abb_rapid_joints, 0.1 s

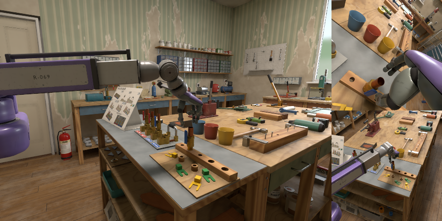R joints 31 94 107 15 -60 -26, 667 -300 155, 0 0 -100, 99 -15 0, 50, tips 14 15 122, 24 80 123, 6 80 123, -8 31 78, -18 32 70. Torso joints 677. Base. Camera 167 -767 323, 62 77 -18, 78 -63 0
MoveAbsJ [30.5,93.8,107.4,14.8,-59.7,-25.5], vmax, fine, tool0;
g_MoveTo 50.0;
Set_thumb [14.4,14.8,122.5];
Set_index [23.5,79.8,123.1];
Set_middle [6.5,79.9,123.1];
Set_ring [-8.3,31.4,78.1];
Set_little [-18.1,32.1,70.5];
Set_torso [677.3];
Set_base [0.0,0.0,0.0];

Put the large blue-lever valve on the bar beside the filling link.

MoveAbsJ [30.7,91.8,106.0,15.6,-57.6,-26.3], vmax, fine, tool0;
g_MoveTo 49.2;
Set_thumb [15.0,15.9,122.5];
Set_index [23.5,80.0,123.1];
Set_middle [6.5,78.9,123.1];
Set_ring [-8.3,31.3,77.5];
Set_little [-17.8,32.7,70.3];
Set_base [-0.1,0.0,0.0];
